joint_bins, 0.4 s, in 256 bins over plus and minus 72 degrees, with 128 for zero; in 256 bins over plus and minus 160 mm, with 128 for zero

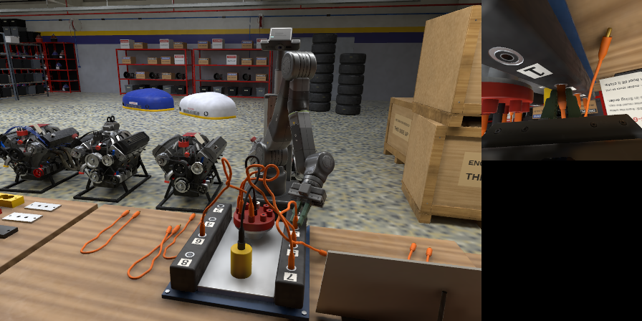R joints -32 35 120 -103 39 148, 525 145 108, 72 -28 -64, 37 93 0, 14. Torso joints 408. Base. Camera 1448 170 577, -93 -21 -29, -22 98 1

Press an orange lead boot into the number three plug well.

127 128 128 129 129 127 58 128 128 128 128
